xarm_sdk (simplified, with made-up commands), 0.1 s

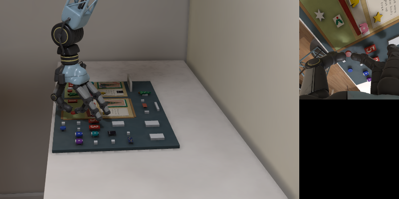R 441 88 897, 4 -3 -100, 79 -61 6, 12, tips 0 -20 158, 30 113 166, 0 15 160, -30 114 166. Camera 249 -1532 1542, 26 90 -34, 96 -27 3
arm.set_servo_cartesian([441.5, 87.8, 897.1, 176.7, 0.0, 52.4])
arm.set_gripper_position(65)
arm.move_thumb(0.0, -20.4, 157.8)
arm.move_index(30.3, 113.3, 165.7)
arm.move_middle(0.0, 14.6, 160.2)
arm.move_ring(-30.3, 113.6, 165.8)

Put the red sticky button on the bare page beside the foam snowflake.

arm.set_servo_cartesian([439.3, 135.9, 895.9, 176.7, 0.0, 52.4])
arm.set_gripper_position(0)
arm.move_thumb(0.0, -18.7, 157.0)
arm.move_index(30.3, 113.7, 165.1)
arm.move_middle(0.0, 12.3, 158.9)
arm.move_ring(-30.3, 113.3, 166.1)
